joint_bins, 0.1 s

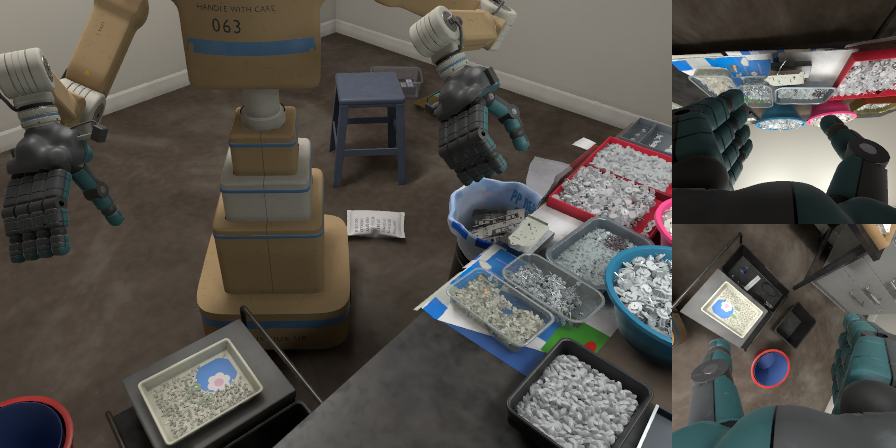R joints 36 27 100 38 -101 33, 643 -251 873, 43 22 -88, 89 -26 37, 156, tips 0 -96 181, 43 93 184, 14 93 184, -14 93 184, -43 93 184. L joints 4 69 131 30 -97 -17, 475 520 913, 49 49 -72, -68 74 4, 109, tips 0 69 181, 43 -66 183, 14 -66 183, -14 -66 183, -43 -66 183. Torso joints 418. Camera 1357 188 1457, -78 1 -63, 1 100 0

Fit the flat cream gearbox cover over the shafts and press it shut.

128 128 128 128 128 128 255 128 128 128 128 128 128 128 128 128 128 128 128 128 128 128 129 129 128 129 127 128 179 128 128 128 128 128 128 128 128 128 128 128 128 128 128 128 128
